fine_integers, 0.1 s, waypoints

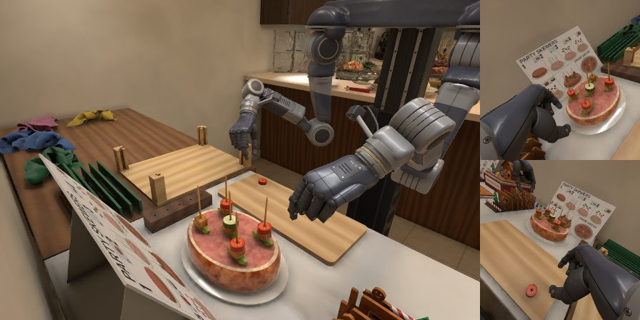R 371 -254 119, 6 32 -95, 95 28 15, 25, tips 15 19 124, 16 74 126, 6 44 74, -10 40 66, -21 39 60. L 582 103 180, 5 -31 -95, -93 33 -16, 22, tips 15 -21 125, 15 -73 125, 6 -43 74, -10 -40 66, -21 -39 59. Base. Camera 965 327 489, -62 -66 -43, -73 68 1
37057,-25372,11851,-17526,-23933,-4401,2481,1524,1925,12421,1562,7447,12557,601,4364,7405,-962,3968,6613,-2093,3901,5979,58175,10323,17993,16878,-24493,4342,2199,1531,-2086,12476,1513,-7266,12509,591,-4304,7411,-965,-4008,6580,-2133,-3898,5916,0,0,0

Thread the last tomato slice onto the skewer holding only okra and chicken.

34709,-22905,7051,-17608,-22855,-2807,2484,1535,1900,12422,1557,7452,12554,621,4392,7316,-967,3979,6618,-2068,3891,5978,52281,17199,18993,15571,-26411,6531,2220,1542,-2045,12477,1502,-7318,12601,580,-4307,7424,-967,-4006,6588,-2111,-3901,5923,-20,-13,-2
